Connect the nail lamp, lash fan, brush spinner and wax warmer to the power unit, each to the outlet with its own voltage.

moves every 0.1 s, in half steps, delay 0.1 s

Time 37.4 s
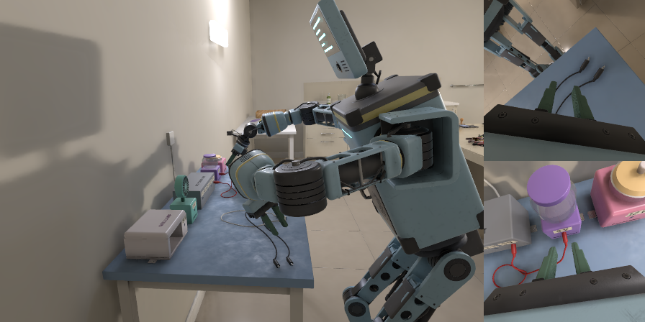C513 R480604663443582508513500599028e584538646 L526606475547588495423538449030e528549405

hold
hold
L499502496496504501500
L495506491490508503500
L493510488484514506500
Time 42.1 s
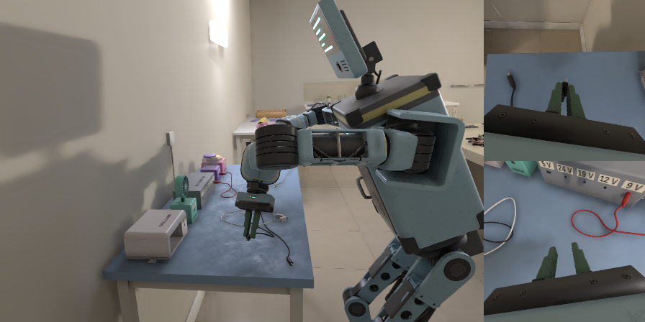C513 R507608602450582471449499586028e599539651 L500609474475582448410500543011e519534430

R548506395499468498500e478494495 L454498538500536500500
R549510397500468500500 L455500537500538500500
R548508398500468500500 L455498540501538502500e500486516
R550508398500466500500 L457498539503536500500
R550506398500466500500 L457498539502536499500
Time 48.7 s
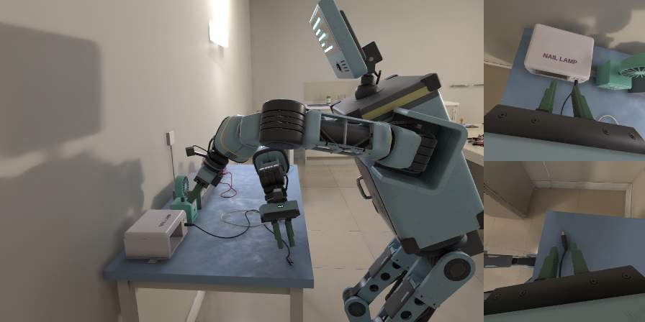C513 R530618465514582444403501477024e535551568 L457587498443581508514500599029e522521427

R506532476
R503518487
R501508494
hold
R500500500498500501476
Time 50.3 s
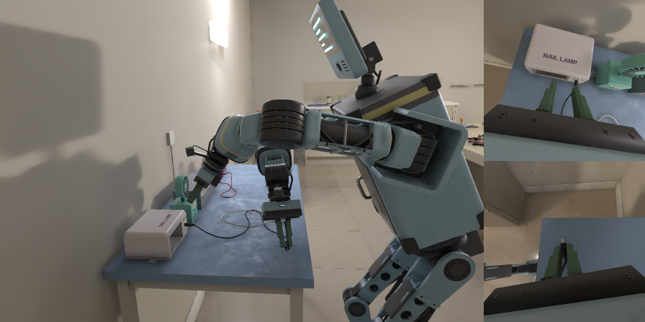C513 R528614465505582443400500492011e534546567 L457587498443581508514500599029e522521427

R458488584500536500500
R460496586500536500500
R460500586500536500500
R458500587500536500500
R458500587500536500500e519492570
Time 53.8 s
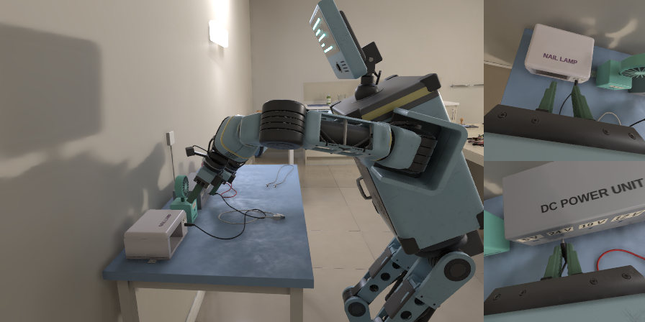C513 R464617588444582507513500599011e555544625 L457587497443581508514500599029e522521426

R483500501
R486498502
R483500501
R480500501
R480500501
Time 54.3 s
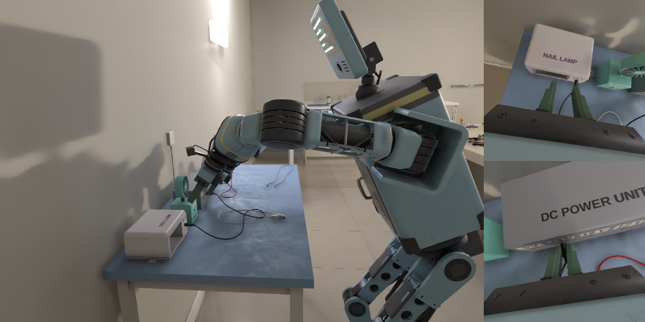C513 R461617589445583507513500599011e553544622 L457586498442581508514500599029e522521426

R484500500
hold
hold
R494500499
R502500499
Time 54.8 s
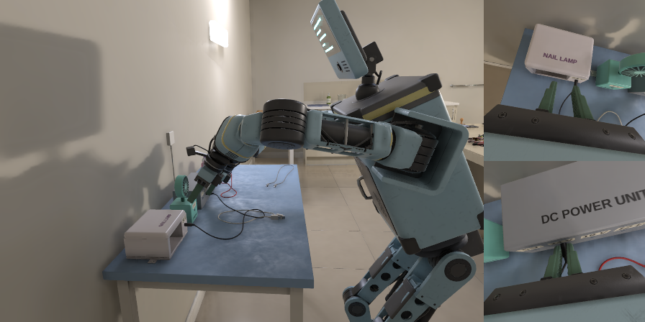C513 R461617589445583508513500599011e552544622 L457586498442581508514500599029e522521426

hold
hold
hold
hold
R500498497500500500518 L506502501500494497500
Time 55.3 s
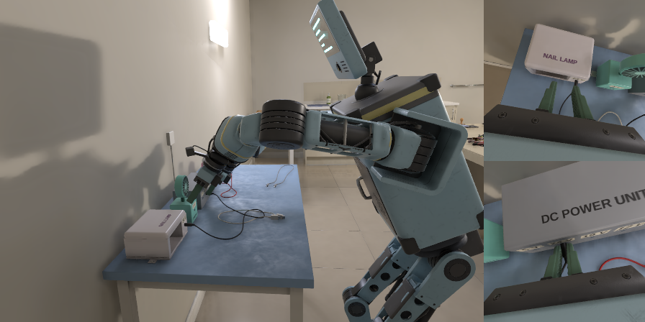C513 R461617589444582508513500599011e553544622 L457587497443581508514500599029e522521426

L514504504500486497500
R500500500 L522506508499478496500
R501500502 L530510511499472493500
R508490501 L534512513499468493500
R517476499 L537512513501464492500
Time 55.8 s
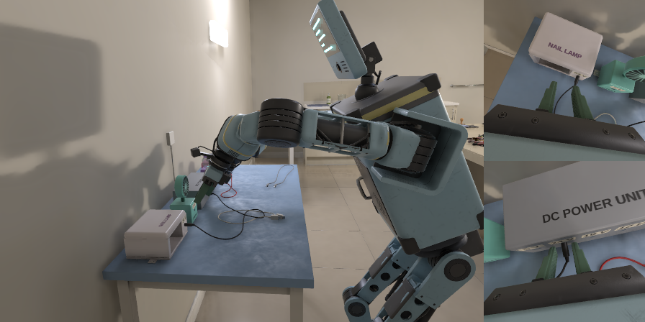C513 R461617588444582508513500599029e553544622 L462588499446584498496500600029e522520431

R529458497e517470520 L537512513501464492500
R536448496 L537512513501464492500
R531456497 L538512515501464492500
R523470496 L540512516502464490500e498502535
R512484498 L538512515504464492500e498502538
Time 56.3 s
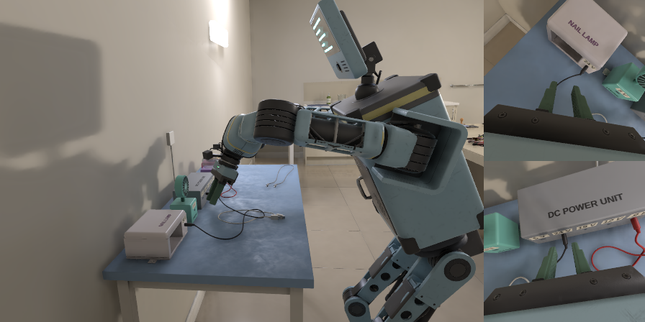C513 R468606587444582508513500599029e558538628 L473592503456588482462500593029e520521441

L538512515502464493500
L540512516505464493500
L540512516505464493500
L538512515505464493500
L538510518505464493500
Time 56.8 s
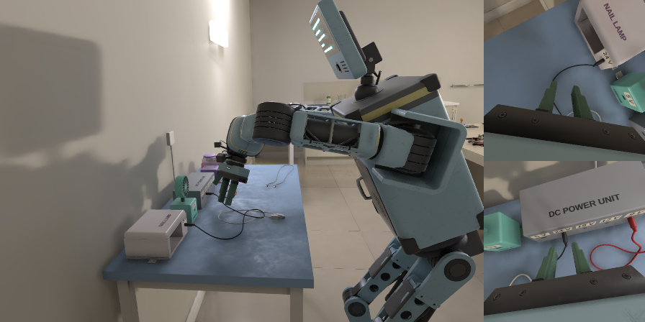C513 R469604587444582507513500599029e559537629 L484595507470591473433500574029e520523449

L538512518505464493500
L539512519506464495500
L538512518507464496500e502504514
L538512518507464496500
L539512519507464496500
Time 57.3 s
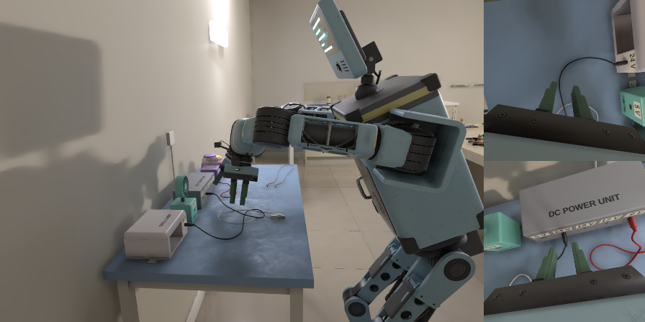C513 R469604587444582508513500599029e559537628 L494598512484594471412499547029e520526455

L539514519507464496500
L539510519507464496500
L539510519507464496500
L537510519509464498500
L538512520509464498500e500504503
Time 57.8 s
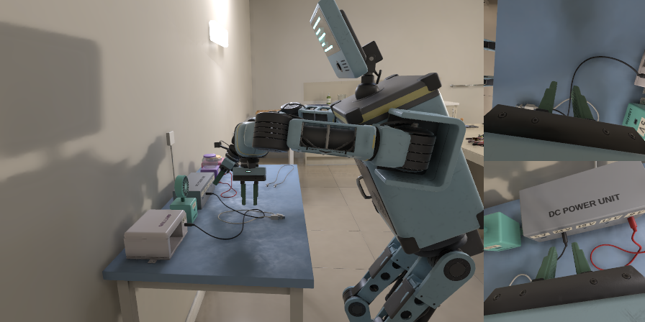C513 R469604587444582507513500599029e559537628 L505601517496597475401500514029e520529457

L538512520507464499500
L538510520508464501500
L536510522508464501500
L537512519508464501500
L538512520508464501500
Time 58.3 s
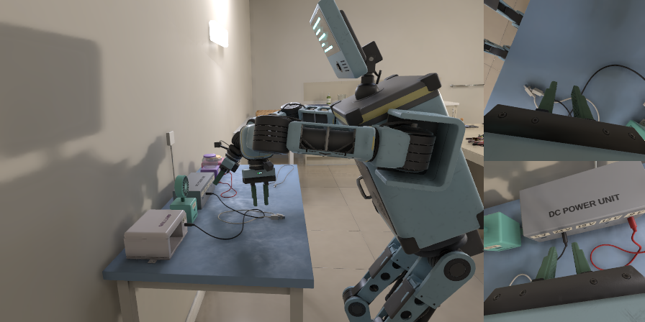C513 R469604587444582507513500599029e559537628 L515605523503598482402500480029e519531458

L535512520507462502500
L535512520507462502500e501500507
L535510520508464504500
L535510520507464505500
L535510520507464505500
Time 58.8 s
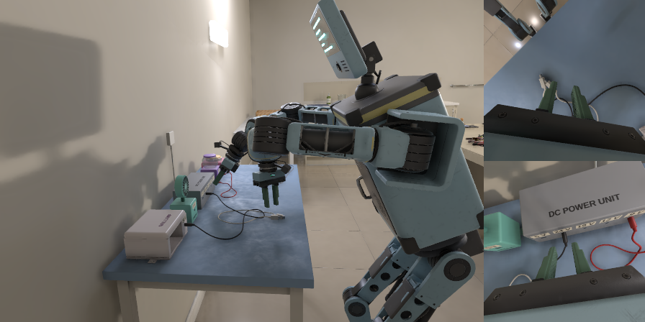C513 R469604587444582507513500599029e559537628 L525608529505600492415500448029e519532458

L535512520507464505500
L534512519505464503500
L531510518504466505500
L528508518504470505500e504494517
L522506513504476505500
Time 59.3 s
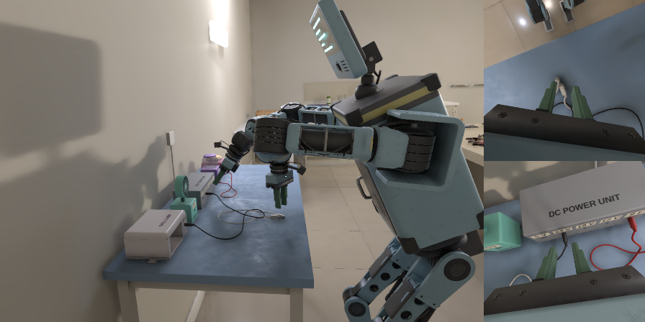C513 R469604587444582507513500599029e559537628 L534611534502600498436500423029e520533461

L515504508503484503500
L508502504501492502500
hold
hold
L500516500500500500488
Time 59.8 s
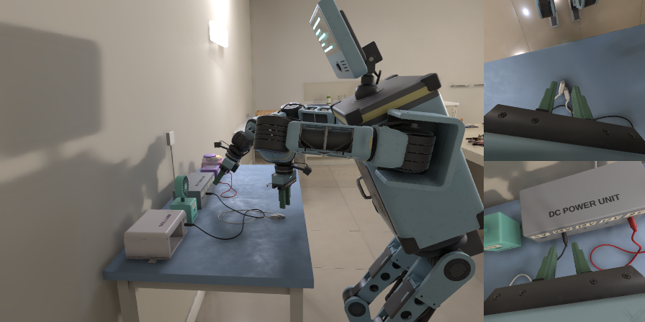C513 R469604587444582507513500599029e559537628 L537612535500600500445500417029e520532464

L500534500
L503548500
L503552500
L503542500
L502524499e501508504
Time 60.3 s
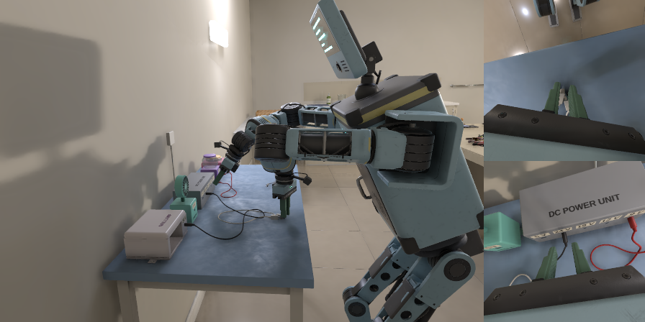C513 R469604587444582507513500599029e559537628 L537622536500600500445500417017e520538465

L502510499
L500502500
hold
L500500500500500500483
L500500500
hold
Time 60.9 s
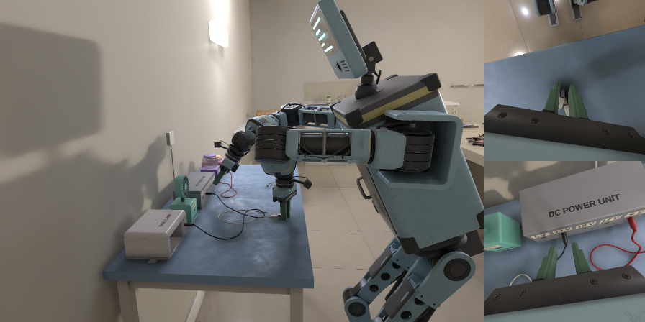C513 R469604587444582507513500599029e559537628 L538624535500600500445500417011e521539466

hold
hold
hold
R508498501497494500505 L500488500
R518496503493488501500 L500478500
R531492506488484502500 L498472501495510504500
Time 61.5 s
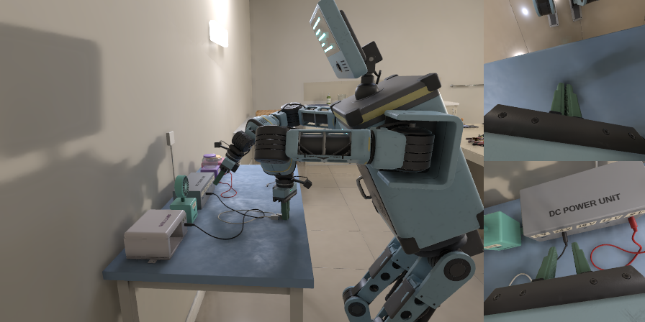C513 R470604587444583506512501599030e559537629 L538623535500600500445500417003e521539466

R542490507484478500500 L496472501491524508500
R549488509482474500500 L491472505488530510500
R552488509480472498500 L486472509486532512500
R553488508480472498500 L482474513487532513500
R553488508480472498500e558500532 L479480515487532513500
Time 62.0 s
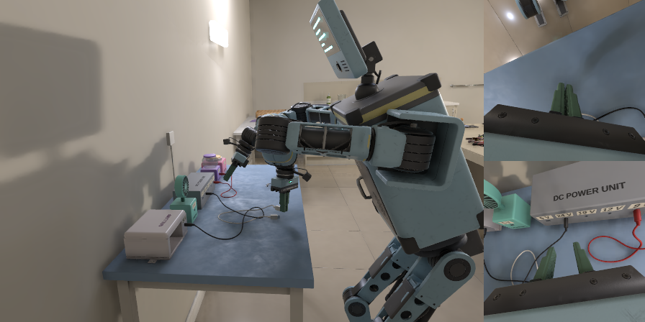C513 R481601589445582482491515598034e574538640 L536616536492599492429489430003e522533470

R553488508481472495500 L476484518489532515500
R556486508479472494500 L475488520492534515500e516478531
R557488509481472493500 L472492523492534515500
R556488508482470494500 L472496523493532516500
R558492504481470493500 L472498523496532517500e506512516
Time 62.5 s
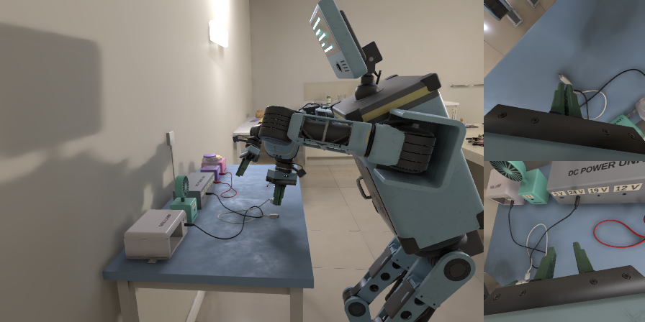C513 R496598592456578455468534589034e589540648 L529612542476596487414473457003e526528479

R557496497482472491500 L474498525496534517500e502522512
R544508484482472491500 L472500526496534517500e499526506
R529520476485474492500 L474500525496532517500e501524507
R511520475489482493500 L473498527498532517500e498524501
R502516480492488494500 L473498527500532518500e498518501
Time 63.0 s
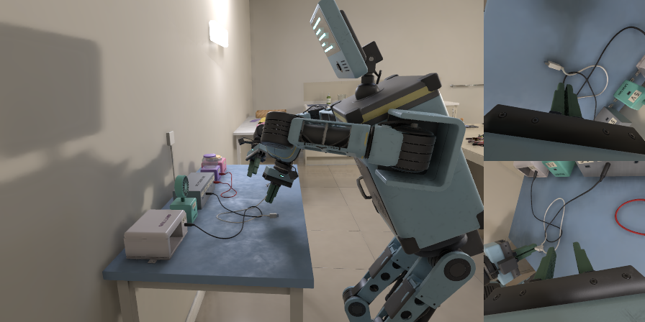C513 R509598589476571433450550571034e594543649 L522611548458590493411457486003e527533482

R501510489496492495500 L473498527500532518500
R500502497 L476498528501534517500
L475498529503534516500
L473498527504532517500
L475496529504532517500
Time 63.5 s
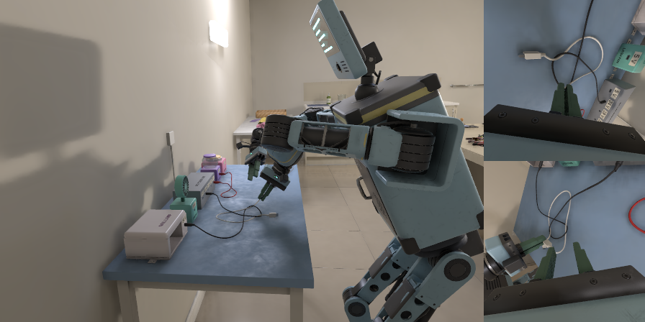C513 R510601587483569430448554566034e590545648 L515611556444582509419443513003e527534483

L477498529506532516500
L477498529507532515500
L477498529508534516500e489518478
L477496529508534516500e488522476
L477498529510532515500
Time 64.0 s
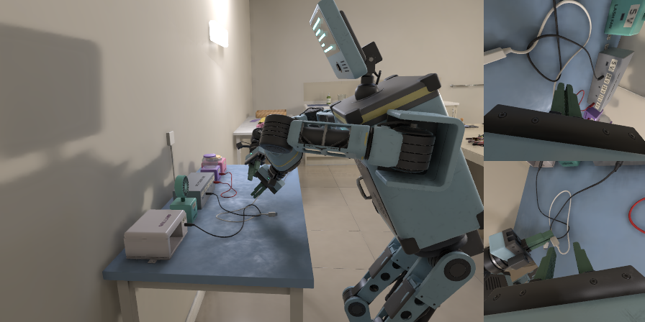C513 R510601587483569430448554566034e590544648 L508610565438572532436430533003e526535480

L480498529512532514500
L480496529512532514500
L482496528510530512500
L482498525510528509500
L488498520509522508500
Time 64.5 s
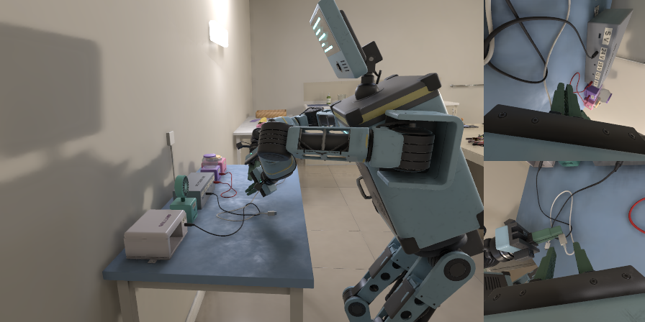C513 R510601587483569430448554566034e590544648 L503609573442559556458419542003e523539475

L493498514507516505500
L495498507
hold
hold
hold
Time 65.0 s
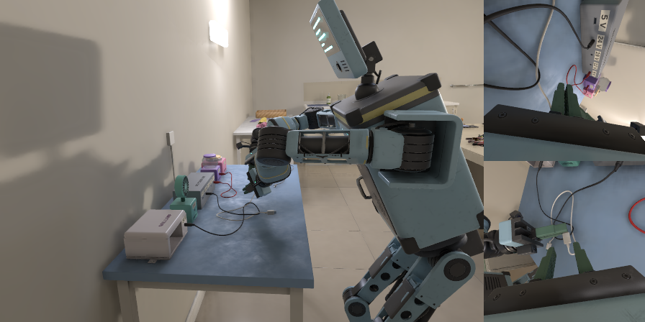C513 R510601587483569430448554566034e590544648 L501608576448554566466416543003e522542472

hold
hold
hold
hold
hold
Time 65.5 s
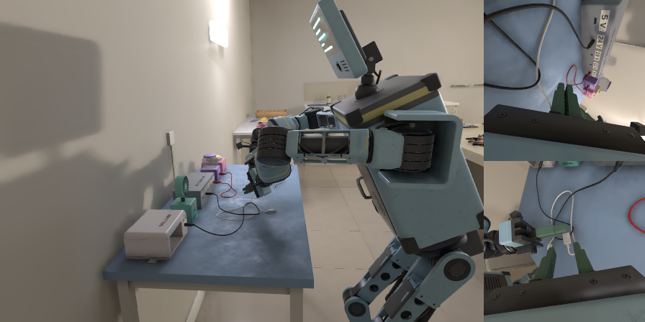C513 R510601587483569430448554566034e590544648 L501608576448554566466416542003e522542472

hold
R498514491500500500496
R496530483
R494542474
R492544468502502499500
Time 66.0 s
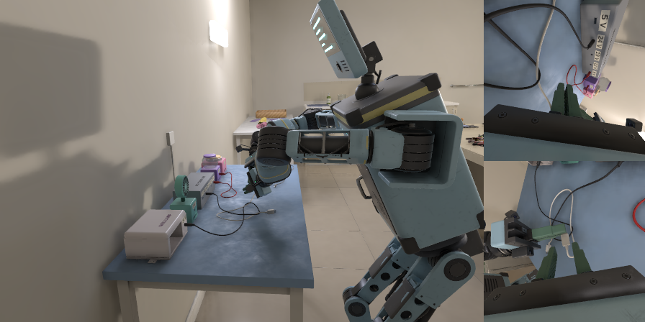C513 R509605584483569430448554566030e589546648 L501608576448554566466416542003e522542472

R493534472
R496520483
R499508493
hold
hold
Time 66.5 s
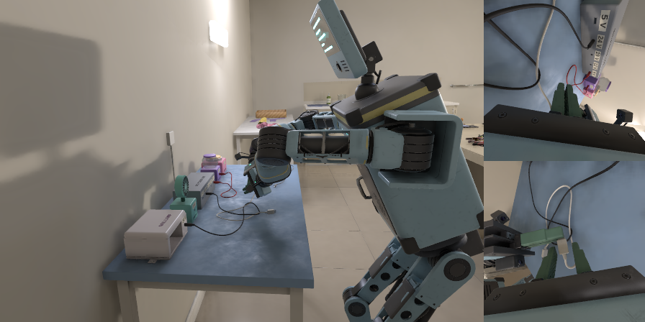C513 R508611579483570430449554567030e584548646 L501608576448554566466416542003e522542472

R500500500500500500470
hold
hold
hold
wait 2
L500500500500502500527
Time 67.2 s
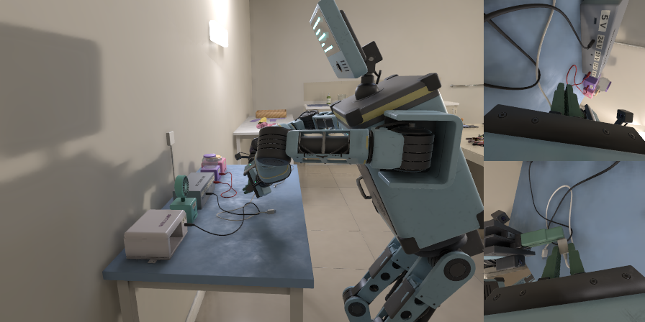C513 R508611579483570430449554567016e584548646 L501608576448554566466416542003e522542472

hold
hold
hold
hold
hold
L505496493
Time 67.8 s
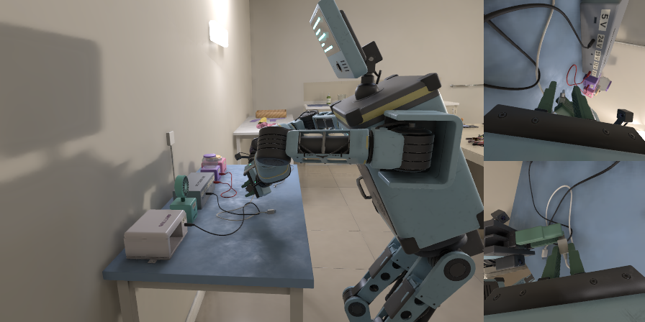C513 R508611579483570430449554567016e584548646 L501608576448554566466416543030e522542472

L513488484
L518482477500496500500e497478490
L518486475497488497500e499476496
L518492475492480494500
L516494476491472492500
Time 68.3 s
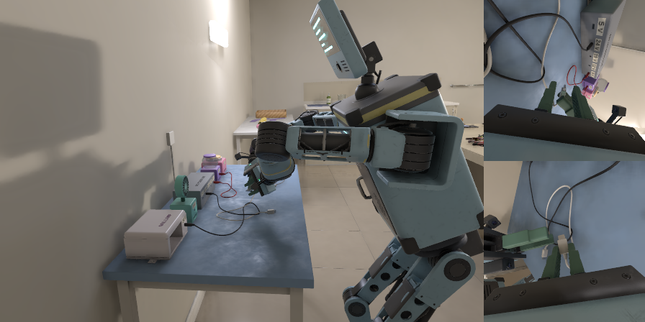C513 R508612579483570430449554567016e584548646 L504605571445556562463417542030e522538470

L518496477491466489500
L516498476490464488500
L516500476490466488500
L518500477493466488500
L520502478493464488500
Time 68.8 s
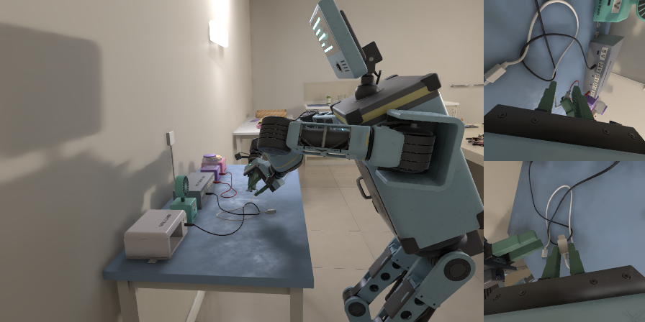C513 R508611579483570430449554567016e584548646 L509605564436567538442426534030e524535475

L519502476494464487500e512498527
L520504478494466487500
L520502478494466487500
L523506478496466485500
L522504479498464486500
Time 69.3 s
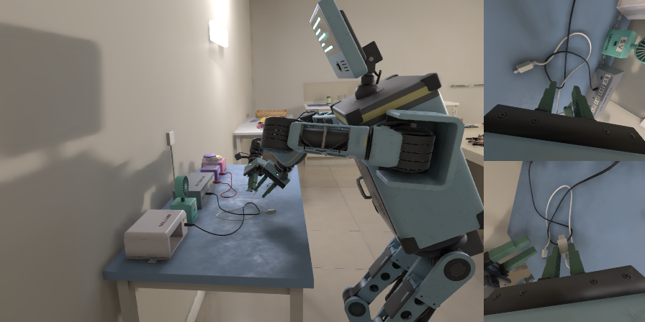C513 R508612579483570430449554567016e584548646 L515605557437576512425435515030e527536481

L523506478498464486500
L523506478498466486500
R493500495501504502500 L525506480500466484500
R486500486504508505500 L525506480503466485500
R475500474508512506500e481484493 L525504480501466486500
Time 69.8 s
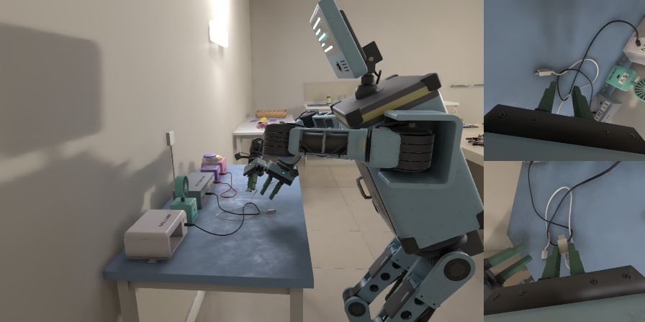C513 R507612578481570431450553568016e584548646 L521607552448585493416447488030e528540484

R462502461512520508500 L523504481501464486500
R454502455515524508500 L524506482504466486500e499510498
R453502450516526507500 L524506482505468488500
R453500450516526507500 L523504484505468488500
R456498453516526507500 L521504485507470489500
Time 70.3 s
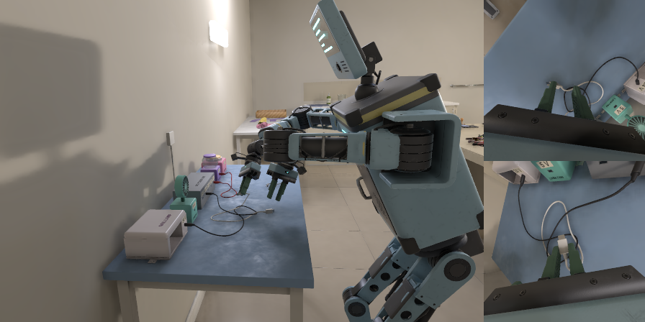C513 R496612567463576446461540583016e574542641 L528608547463591482418459460030e527544483

R456500456516524507500e447488458 L521504485507472489500
R453500453518526506500e446510454 L524504485507470489500
R449502451518530506500e439512442 L524504485508466488500
R449502449521530506500e433506429 L524506485509464490500
R448498447521530506500e435504422 L524504485511466491500
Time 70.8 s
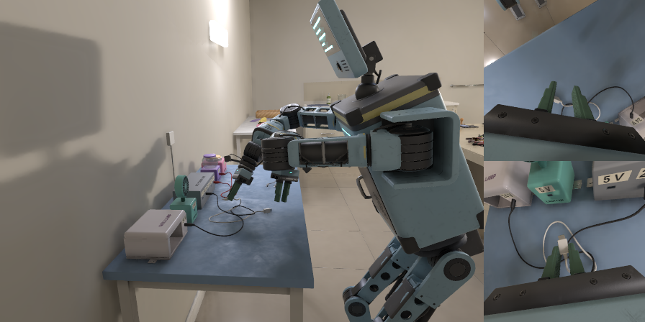C513 R483612553449580470481523595016e558539628 L534609542479596480431471434030e526548479

R448500450519530505500e437504412 L527504485511466491500
R447506455520530502500 L525504487512466490500
R446514467518528500500 L524504488512466493500
R450522477518524500500 L524506485512466493500
R458522491513516500500 L524504488512466493500
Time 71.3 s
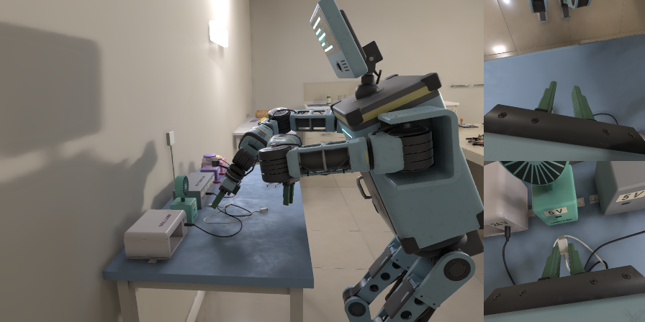C513 R468614542443582500507505600016e541541603 L541611539492599487454485412030e524554472

R469520500506510501500 L524502488513466494500
R483514504503504500500 L522502489513466497500
L519504489512470495500
R500500500500500500500 L514502491510476497500
L510502494507484499500
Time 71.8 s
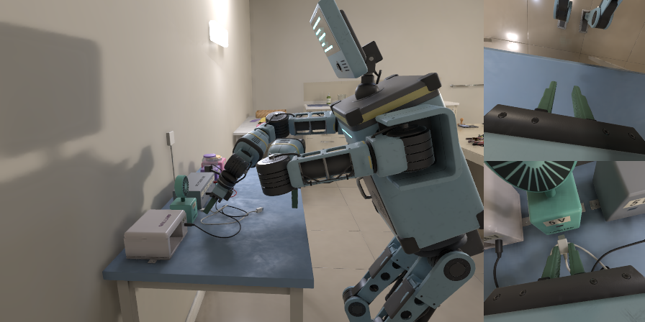C513 R463618541443582508513500599016e538544594 L547611535500600498483498402030e522560464

L506502498503492500500
hold
L500500500
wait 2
R496500501501502502500
R488500502500504503500
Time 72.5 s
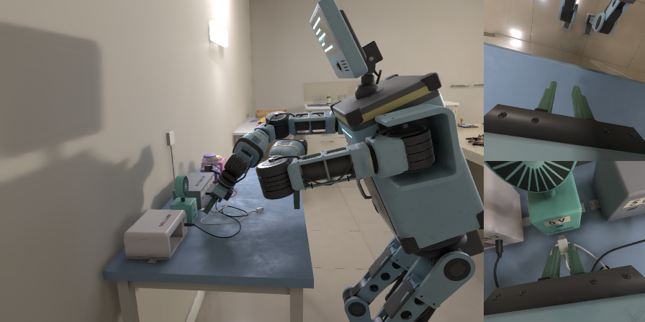C513 R463618541443582508513500599016e538544594 L548612535500600500488500401030e522561461

R480500501
R476500502
R478500502
R484500500
R486498502
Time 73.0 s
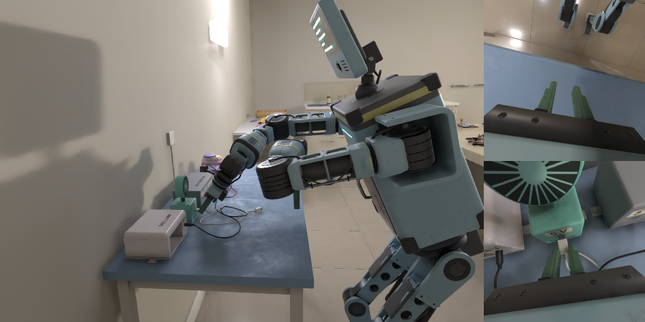C513 R458618542443582509515500599016e537545591 L548612535500600500488500401030e522561461

R484498503
R478498502
R477500504
hold
hold
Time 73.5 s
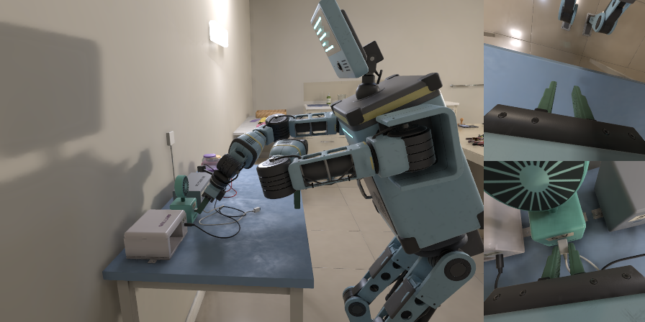C513 R456618542444582509515500599016e537546589 L548612535500600500488500401030e522561461

hold
R494500502
R501500502e499492506
R503500500
hold
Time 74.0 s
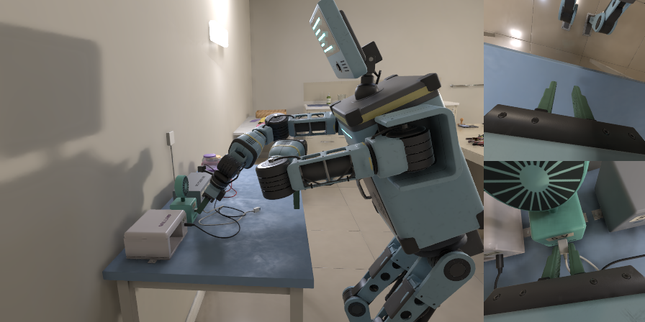C513 R456618542443581508515500599016e537545590 L548612535500600500488500401030e522561461

hold
hold
R502498499500500500518
R500498500
hold
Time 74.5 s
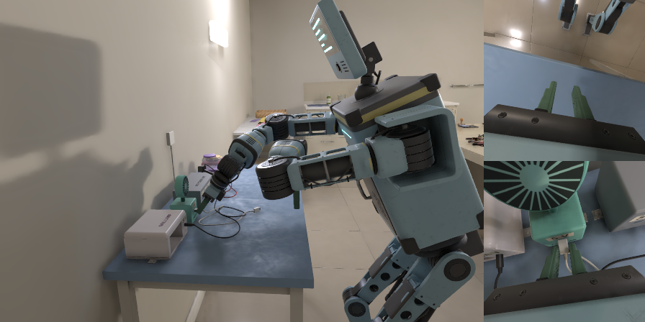C513 R456618542442581508514500599027e537545590 L548612535500600500488500401030e522561461

R501498502
R509490498
R517476499
R529460497
R536448496
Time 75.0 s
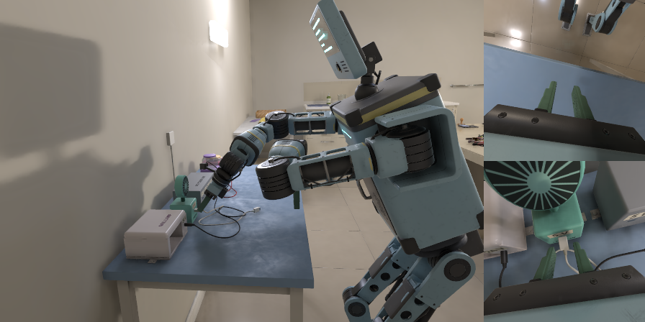C513 R459614542442581508515500599034e537543592 L548612535500600500488500401030e522561462

R531456497
R522470498
R512486498
hold
R500500500
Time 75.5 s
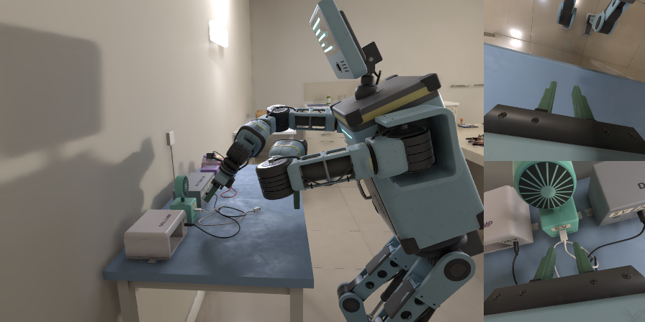C513 R465605541442581508515500599034e539537596 L548612535500600500488500401030e522561461

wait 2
B500497500
B500492500
B500487500
B500481500
B501476500
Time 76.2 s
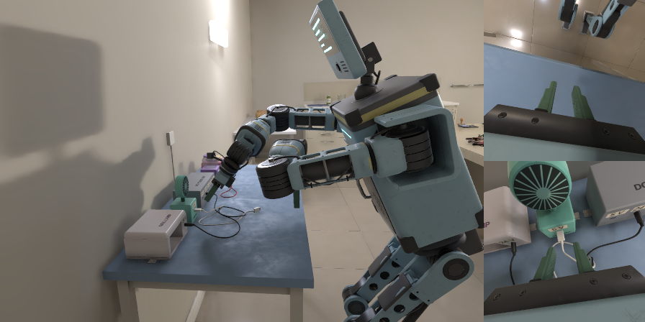C513 R465605544442581508515500599034e539537599 L548612538500600500488500401030e523561464

B501473500
B501470500
R500500500 B501467500
B500465500
B500464500
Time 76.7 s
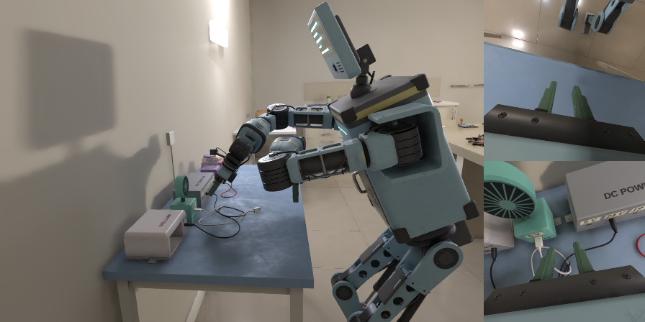C513 R467605559442581508515500599034e541537615 L550612553500600500488500401030e524561480

B501464500
B501466500
B501468500
B500470500
B500474500
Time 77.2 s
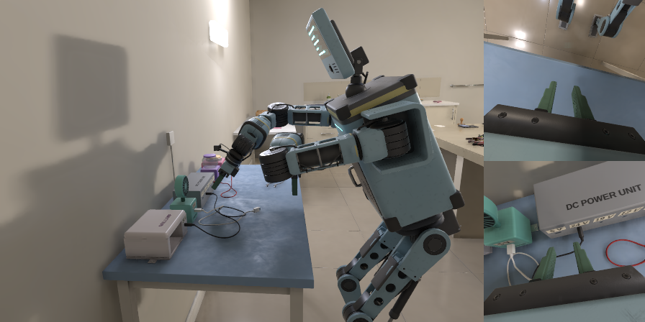C513 R469606579442581508515500599034e543537634 L552612572500600500488500401030e526561499

B500478500
B501483500
B501488500
B500493500
hold
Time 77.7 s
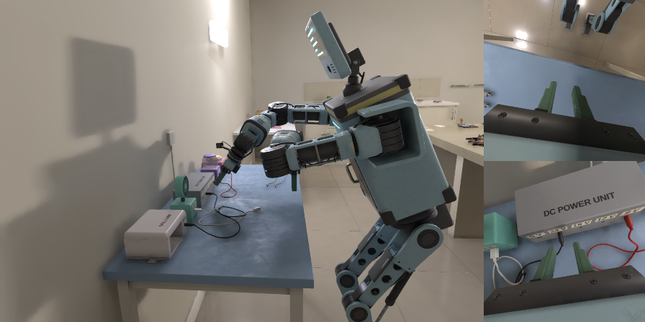C513 R470605590442581508515500599034e544537645 L553612583500600500488500401030e527561510

hold
hold
hold
hold
hold
